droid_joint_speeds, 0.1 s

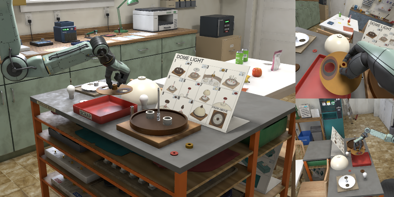R joints 3 -2 109 28 -76 -12, 532 108 145, -10 33 -94, 96 28 0, 10, tips 20 36 148, 21 77 149, 8 53 76, -14 51 68. Torso joints 836. Base. Camera 147 -1456 606, 32 90 -31, 94 -33 -1

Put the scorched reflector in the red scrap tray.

[-0.15, -0.25, -0.19, 0.10, 0.36, -0.23, 1.00, 0.000, 0.000, 0.000, 0.000, 0.000, 0.000, 0.000, 0.000, 0.000, 0.000, 0.000, 0.000, 0.000, 0.000, 0.000, 0.00]
